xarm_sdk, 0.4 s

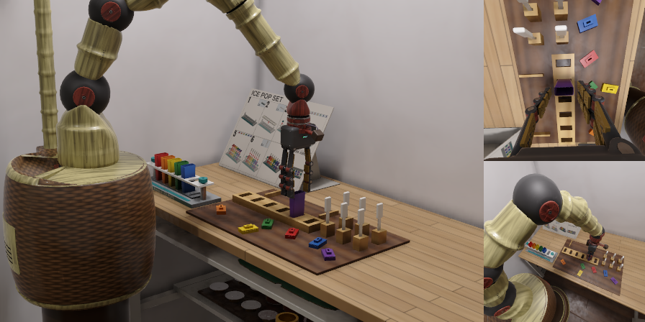R 574 -163 113, 0 0 -100, -97 -23 0, 58. Base. Camera -406 -1923 767, 40 87 -28, 91 -42 0
arm.set_servo_cartesian([574.5, -163.3, 113.5, -179.9, 0.0, -76.5])
arm.set_gripper_position(376)
base.move(0.0, 0.0, 0.0)

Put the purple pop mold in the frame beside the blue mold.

arm.set_servo_cartesian([574.0, -163.5, 91.3, -179.7, 0.0, -76.4])
